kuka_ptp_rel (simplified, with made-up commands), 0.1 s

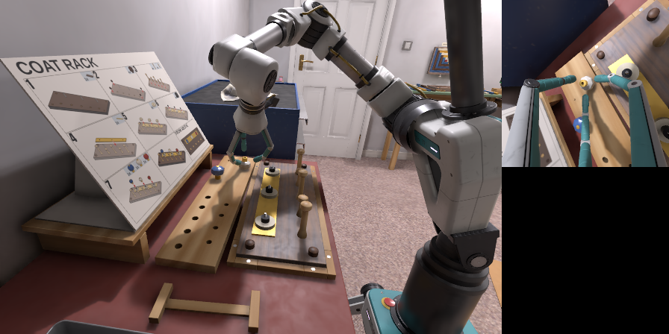R joints 152 14 -120 95 -71 98 133, 586 -102 64, 12 -53 -84, -35 77 -53, 43, tips 0 -28 200, 24 14 200, -24 14 199. Torso joints 104. Base. Camera 485 605 362, 11 -90 -42, -99 -13 3

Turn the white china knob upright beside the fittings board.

PTP_REL {A1 -0.48, A2 3.17, A3 0.90, A4 0.14, A5 0.97, A6 -1.26, A7 -1.73}
GRIP(43.7)
